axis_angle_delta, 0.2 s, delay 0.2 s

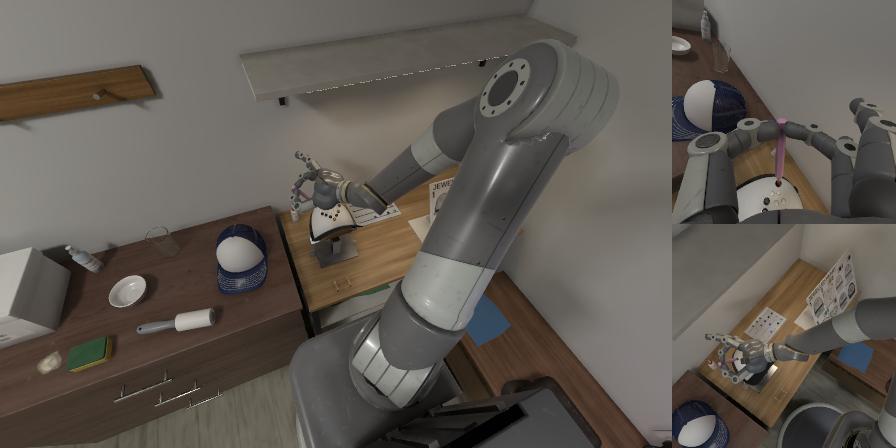R 599 21 1121, 73 57 -37, 68 -62 38, 3, tips 0 -17 158, 30 94 176, 0 9 161, -30 95 177. Camera 8 129 1710, 56 -23 -80, -38 -93 0

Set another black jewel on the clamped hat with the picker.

position: -0.8 -0.1 -2.0; rotation: -0.27 0.27 0.92 1.0; gripper: 0.0; thumb: 0.0 0.7 -0.3; middle: 0.0 -1.4 -0.9
